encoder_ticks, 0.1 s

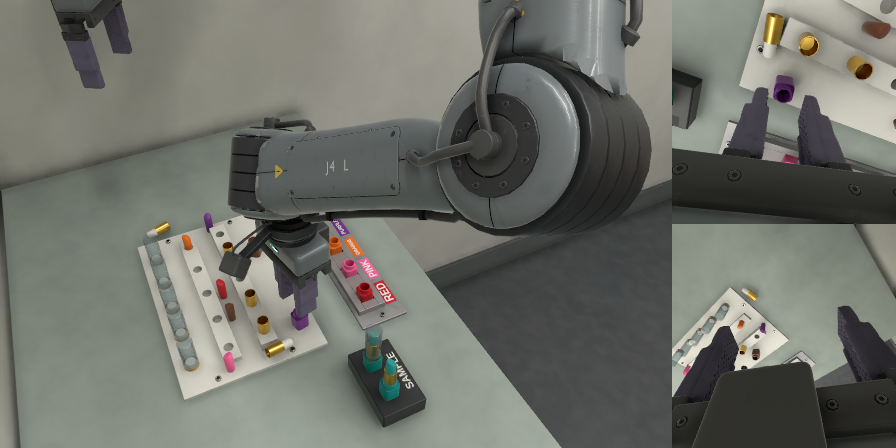R joints 28 -14 -26 69 2 -100 27, 534 22 264, 0 0 -100, 0 -100 0, 94. L joints -9 45 -38 101 -48 -53 -44, 224 270 66, 0 0 -100, 69 -72 0, 30. Torso joints 676. Base. Camera 108 760 668, 9 -72 -69, -99 -11 -1
2363,1888,1757,2830,2074,915,2352,94,1944,2558,1614,3196,1507,1449,1547,30,676,0,0,2048

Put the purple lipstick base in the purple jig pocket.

2363,1888,1757,2830,2074,915,2352,94,1948,2552,1602,3176,1532,1455,1526,30,676,0,0,2048
